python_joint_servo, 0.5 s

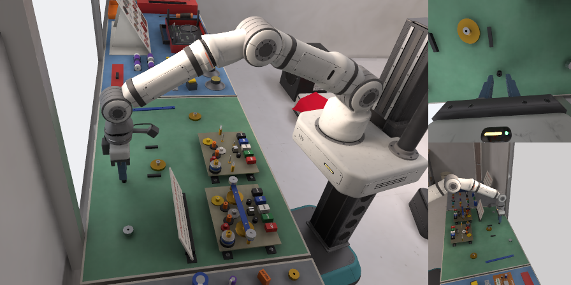R joints 4 61 58 0 62 7, 768 -45 43, -1 0 -100, 18 98 0, 27. Torso joints 531. Base. Camera 852 659 730, -35 -69 -63, -92 37 10
arm.servo_j([0.063, 1.066, 1.007, -0.003, 1.076, 0.121])
arm.gripper.move(0.027)
torso.move(0.531)
base.move(0.000, 0.000, 0.000)

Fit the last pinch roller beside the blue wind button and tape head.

arm.servo_j([0.062, 1.081, 1.015, -0.004, 1.054, 0.122])
